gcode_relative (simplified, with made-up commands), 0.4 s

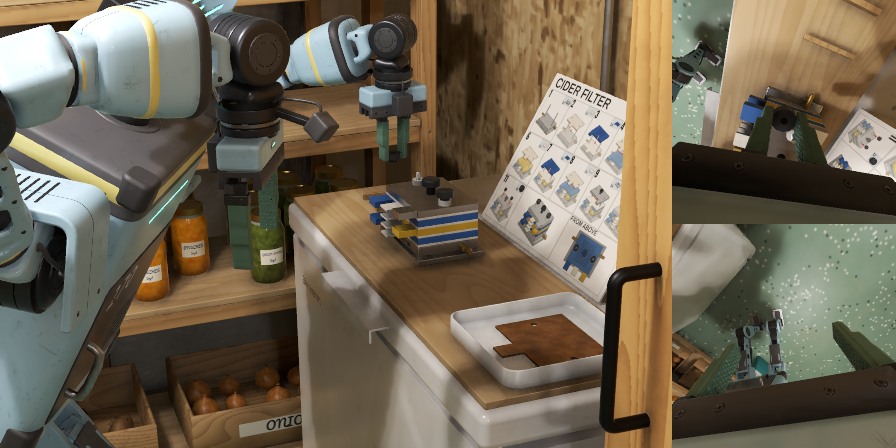R 354 -247 302, 0 0 -100, 0 -100 0, 110. L 405 545 157, -1 0 -100, 81 58 -1, 26. Base. Camera 648 -1357 748, -17 92 -35, 98 17 -3

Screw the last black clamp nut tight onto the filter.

T2 G91 G1 X39.9 Y-19.7 Z0.2 A0.1 B-0.2 C19.9 S0.1
